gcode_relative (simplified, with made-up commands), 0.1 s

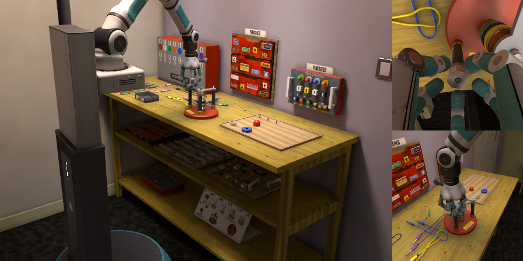R 584 217 157, 0 0 -100, -82 -57 0, 38, tips 0 -27 146, 26 -8 146, 16 22 147, -16 22 147, -25 -8 146. Base. Camera -574 -1649 704, 51 79 -35, 84 -54 1

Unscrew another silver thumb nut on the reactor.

G91 G1 X0.0 Y0.0 Z0.0 A0.0 B0.0 C0.0 S29.1
M100 (index) -1.2 0.6 0.0
M100 (little) 1.0 0.0 0.0
